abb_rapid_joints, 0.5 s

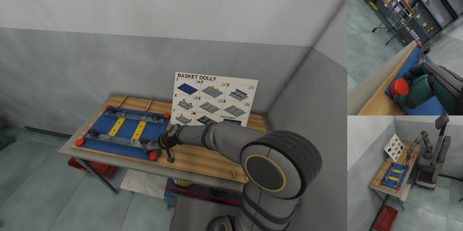R joints -2 15 41 123 49 26 -92, 307 330 917, 2 5 -100, 1 100 5, 30, tips 12 17 104, 20 60 105, 4 59 105. Torso joints 521. Base. Head 11 45. Camera 19 175 1495, 69 14 -71, 19 -98 0
MoveAbsJ [-1.6,15.0,40.9,122.5,48.8,26.2,-91.7], vmax, fine, tool0;
g_MoveTo 29.6;
Set_thumb [12.4,16.9,104.1];
Set_index [20.4,59.6,105.2];
Set_middle [4.5,58.8,104.7];
Set_torso [520.8];
Set_base [0.0,0.0,0.0];
Set_head [11.1,45.0];

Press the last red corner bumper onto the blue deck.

MoveAbsJ [-1.4,18.3,41.5,123.0,49.8,23.1,-94.6], vmax, fine, tool0;
g_MoveTo 14.4;
Set_thumb [16.3,56.0,87.1];
Set_index [17.3,36.5,97.2];
Set_middle [4.5,41.7,97.7];
